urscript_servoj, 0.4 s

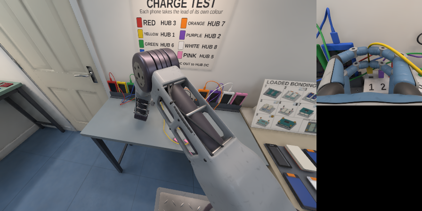R joints -41 61 98 -137 78 -103, 948 361 965, 100 -2 7, -2 -100 -2, 0, tips 19 -9 131, 18 6 131, -18 7 131, -18 -9 131. Torso joints 438. Base. Head 9 42. Camera 282 203 1415, 73 11 -67, 15 -99 0
servoj([-0.7075, 1.0720, 1.7045, -2.3965, 1.3684, -1.7912])
rq_move(255)
set_thumb([0.019, -0.009, 0.131])
set_index([0.018, 0.006, 0.131])
set_middle([-0.018, 0.007, 0.131])
set_ring([-0.018, -0.009, 0.131])
set_torso([0.438])
set_base([0.000, 0.000, 0.0000])
set_head([0.1510, 0.7399])

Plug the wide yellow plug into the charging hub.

set_thumb([0.019, -0.005, 0.128])
set_index([0.018, 0.000, 0.127])
set_middle([-0.018, 0.002, 0.128])
set_ring([-0.018, -0.003, 0.128])
set_head([0.1499, 0.7400])
